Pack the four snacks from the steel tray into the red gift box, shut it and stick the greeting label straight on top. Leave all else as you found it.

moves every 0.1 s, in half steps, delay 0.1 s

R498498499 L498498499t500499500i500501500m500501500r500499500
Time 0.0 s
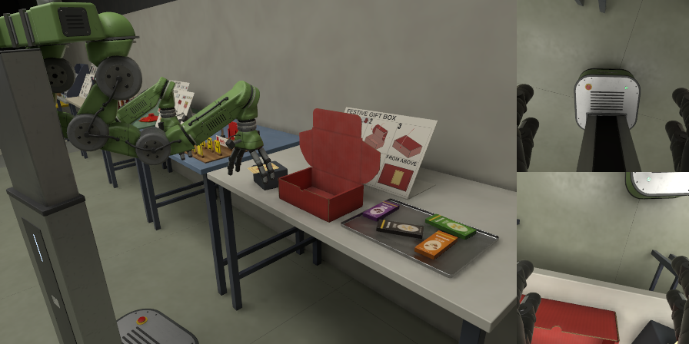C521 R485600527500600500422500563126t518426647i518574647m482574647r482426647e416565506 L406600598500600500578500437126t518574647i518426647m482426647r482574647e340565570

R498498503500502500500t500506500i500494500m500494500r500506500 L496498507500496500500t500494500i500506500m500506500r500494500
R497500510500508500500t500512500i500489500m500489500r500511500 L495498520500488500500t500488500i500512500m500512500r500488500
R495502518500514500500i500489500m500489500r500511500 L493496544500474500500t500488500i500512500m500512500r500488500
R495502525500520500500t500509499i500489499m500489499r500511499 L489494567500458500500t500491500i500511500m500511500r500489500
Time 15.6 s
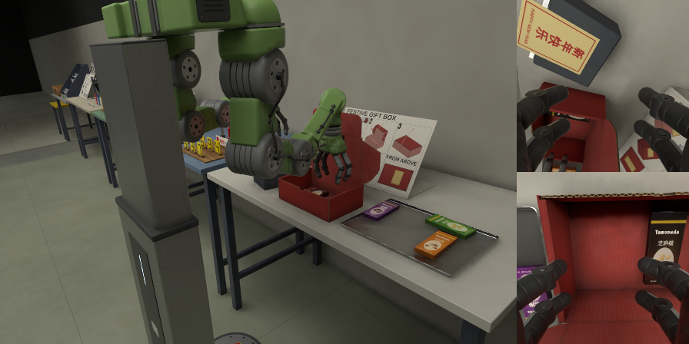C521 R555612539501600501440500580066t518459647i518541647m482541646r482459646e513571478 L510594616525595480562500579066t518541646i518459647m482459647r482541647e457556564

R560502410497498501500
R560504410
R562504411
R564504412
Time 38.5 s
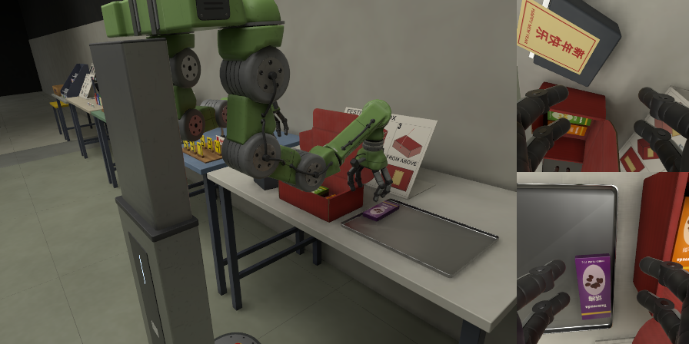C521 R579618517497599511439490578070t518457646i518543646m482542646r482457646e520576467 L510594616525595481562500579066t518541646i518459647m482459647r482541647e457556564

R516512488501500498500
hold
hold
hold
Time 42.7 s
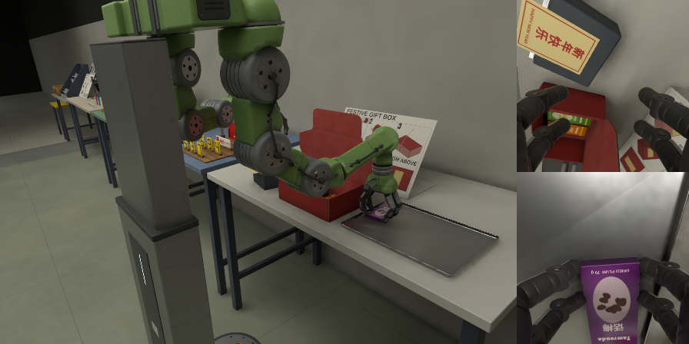C521 R588638516504600503433500574051t518473646i518540646m482542646r482475646e524581469 L510594616524595481562500579066t518541646i518459647m482459647r482541647e457556564

R493478489
R483464481
R473448475500502500500
R458436465498506499500
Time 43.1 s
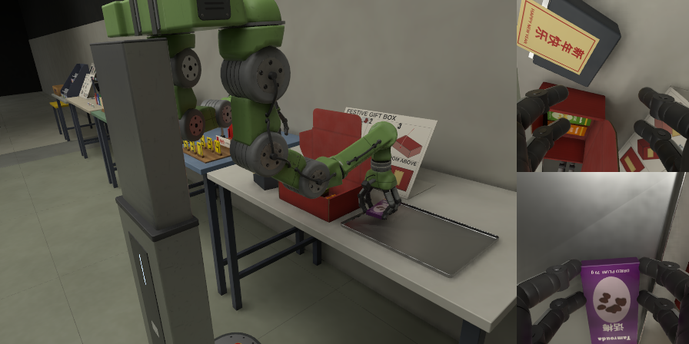C521 R586632514504600503433500574051t518473646i518540646m482542646r482475646e522581468 L510594616524595481562500579066t518541646i518459647m482459647r482541647e457556564

R447430460499508502500
R439432465499510502500
R439438477499510502500
R437452501499508502500
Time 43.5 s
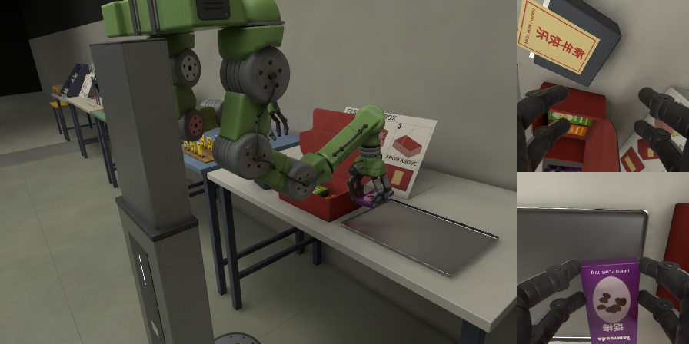C521 R574618506505600503438500578051t518474646i518540646m482542646r482475646e513579461 L510594616524595481562500579066t518541646i518459647m482459647r482541647e457556564

R438466524499506502500
R437482549499504502500
R437494570499504502500
R438500580499504502500
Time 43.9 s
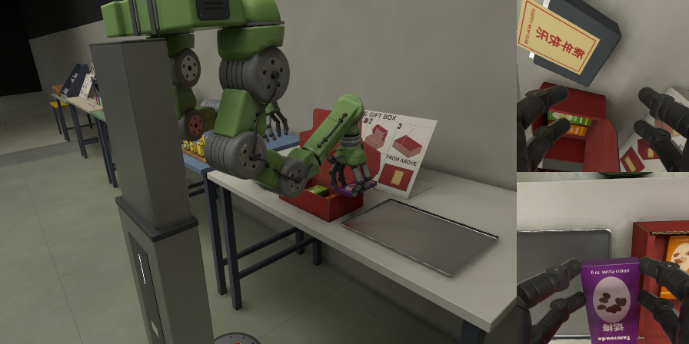C521 R561612514505600502441501581051t518473646i518540646m482542646r482475646e507577460 L510594616524595481562500579066t518541646i518459647m482459647r482541647e457556564

R439502583501504503500
R441502579502504501500
R445502572
R458500554
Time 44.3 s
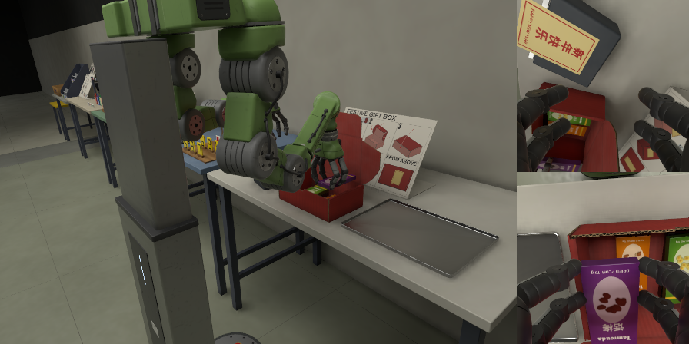C521 R548613532504600501444501583051t518474646i518540646m482542646r482475646e507577468 L510594616524595481562500579066t518541646i518459647m482459647r482541647e457556564

R472498533502502501500
R488498514
hold
R499498497
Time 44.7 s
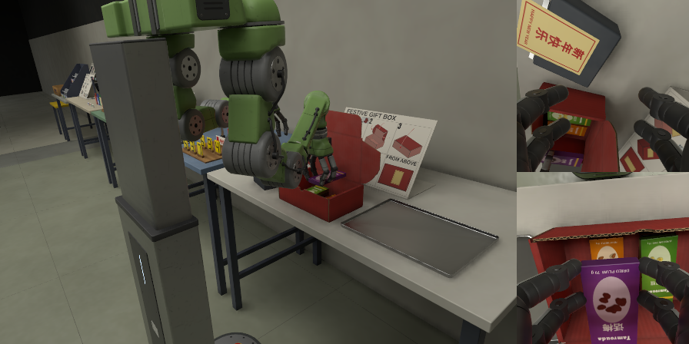C521 R543613538504600501445501583051t518473646i518540646m482542646r482475646e507577473 L510594616525595481562500579066t518541646i518459647m482459647r482541647e457556564

hold
R499500497
R499508497
R501520498
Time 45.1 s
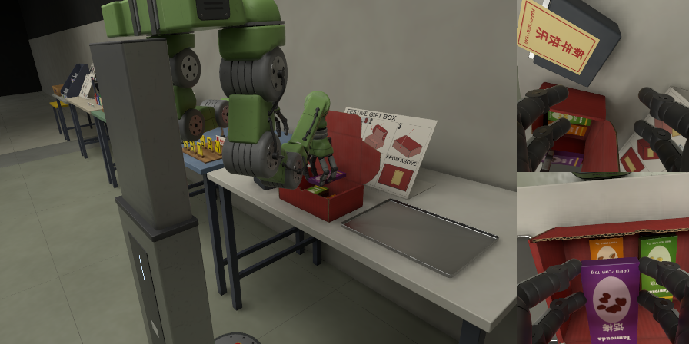C521 R543613538504600502445501583051t518473646i518540646m482542646r482475646e507577473 L510594616524595481562500579066t518541646i518459647m482459647r482541647e457556564

R503540499e497516494
R504556498e496522491 Le502498501
R502564497503500499500
R501564498
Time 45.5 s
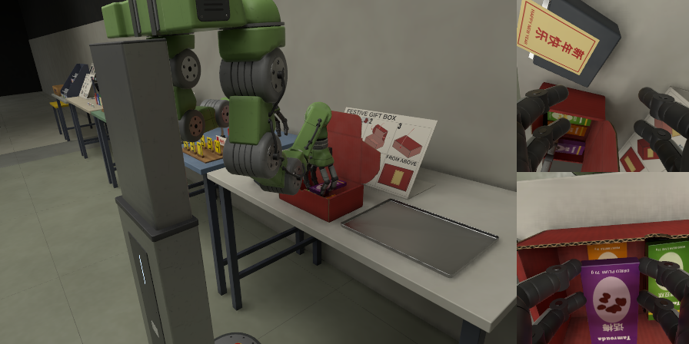C521 R543621539504600501445501583051t518473646i518540646m482542646r482475646e507581472 L510594616525595481562500579066t518541646i518459647m482459647r482541647e457556564

R501550498
R501536498t500509498i500485498m500484498r500514496
R501520498t500503499i500495500m500494500r500505499
R499510497t500499500i500501500m500501500r500499500
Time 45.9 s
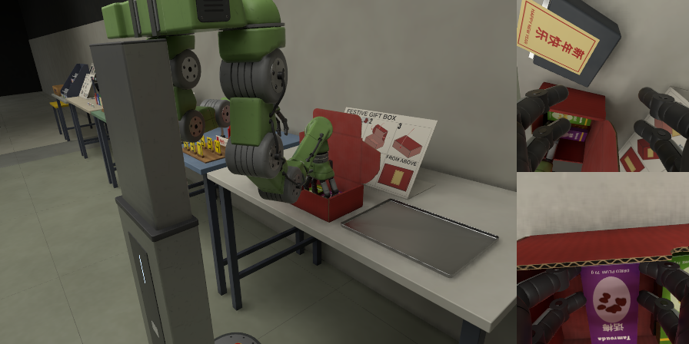C521 R544634539504600502445500583051t518473646i518540646m482542646r482475646e506586470 L510594616524595481562500579066t518541646i518459647m482459647r482541647e457556564

R498504496500500500500t500499500m500501500r500499500
R499500497t500498500i500502500m500502500r500499500
Rt500498500i500502500m500502500r500498500
Rt500493500i500506500m500506500r500493500
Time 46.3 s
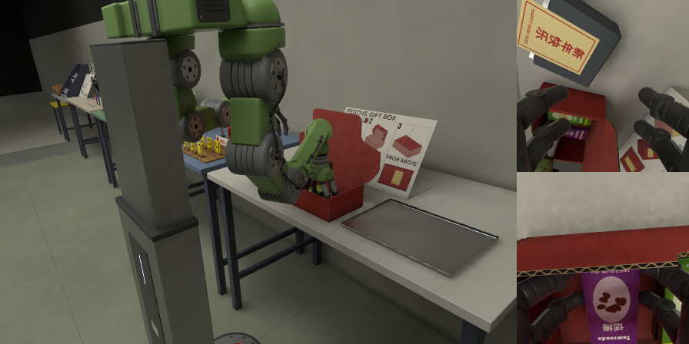C521 R544635539504600502445500583055t518471646i518542647m482544647r482473647e506587470 L510594616525595481562500579066t518541646i518459647m482459647r482541647e457556564

Rt500485500i500510500m500510500r500482500
R499498497t500495500i500501500m500501500r500492500
R498482499t500493500i500503500m500503500r500491500
R500462500t500502500i500499500m500499500r500502500
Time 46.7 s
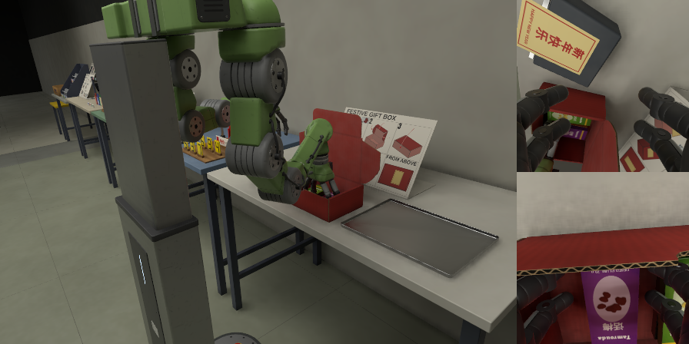C521 R544635539504600502445500583073t518460646i518549647m482551647r482461647e506587470 L510594616524595481562500579066t518541646i518459647m482459647r482541647e457556564

R503440502499498502500t500505500i500494500m500495500r500505500
R509424505t500505500i500488500m500489500r500505500
R513420510498496503500t500505500i500488500m500488500r500505500
R517426510497494505500i500490500m500488500
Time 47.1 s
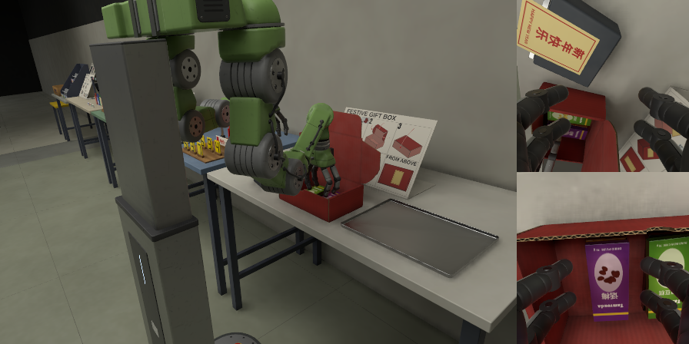C521 R545620540503600502443500582061t518465646i518541647m482544647r482465647e508582473 L510594616525595481562500579066t518541646i518459647m482459647r482541647e457556564

R514444508497496505500i500495500m500495500e518446524 Le502502501
R510464503496498502500i500496500m500495500
R504482500t500503500i500496499m500497499r500505499
R499494497t500501500i500499500m500499500r500501500
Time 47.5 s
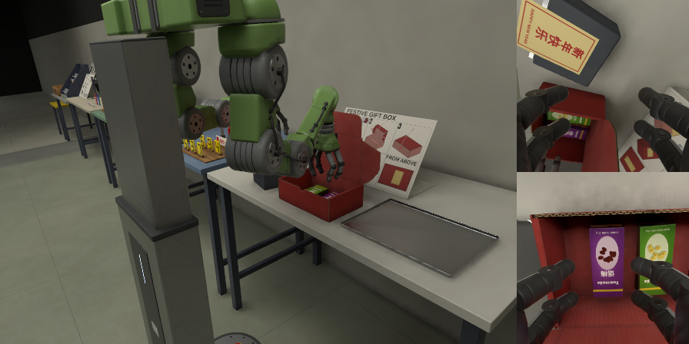C521 R548610542500600500441500581052t518467646i518534647m482536647r482467647e511571478 L510594616524595481562500579066t518541646i518459647m482459647r482541647e457556564

Rm500498500
Rt500499500r500498500
hold
B494504500
B481511500
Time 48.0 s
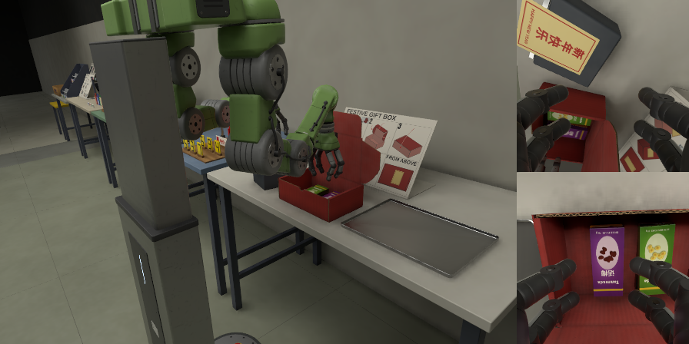C521 R548609542500600500441501581050t518467646i518533647m482533647r482467647e511571478 L510594616525595481562500579066t518541646i518459647m482459647r482541647e457556564

B468518500
B460523500
B459524500
B464521500
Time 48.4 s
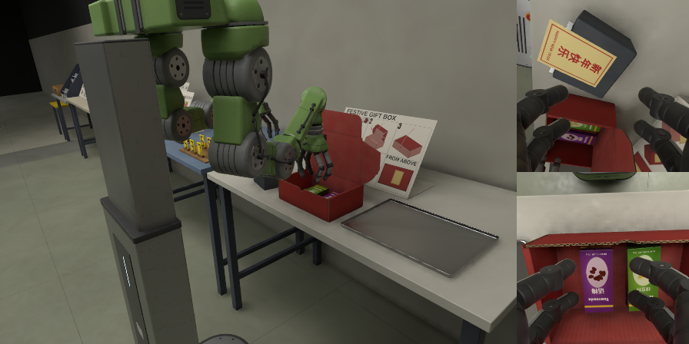C521 R535610540500600500441500581050t518467646i518533647m482533647r482467647e497571476 L497594614524595481562500579066t518541646i518459647m482459647r482541647e443556562

B476514500
B491505500
hold
hold
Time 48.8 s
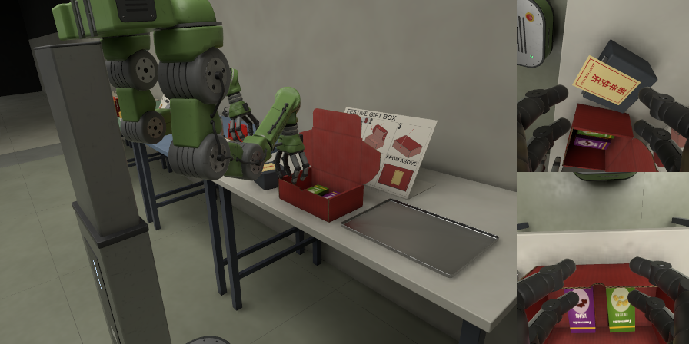C521 R519608538501600500441501581050t518467646i518533647m482533647r482467647e485571475 L481593612526595481562499579066t518541646i518459647m482459647r482541647e431556561

hold
hold
hold
hold
